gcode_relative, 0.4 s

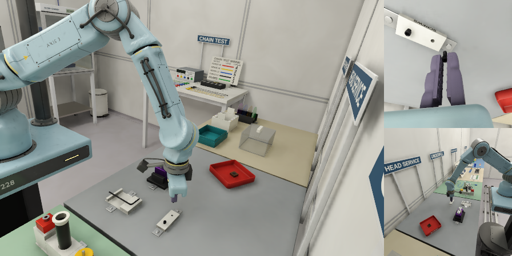R 547 205 63, 0 0 -100, -65 76 -1, 7. Camera 824 -240 498, -44 81 -39, 85 51 10

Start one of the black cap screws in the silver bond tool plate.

G91 G1 X-34.4 Y43.2 Z48.2 A0.1 B0.0 C44.8 S0.0
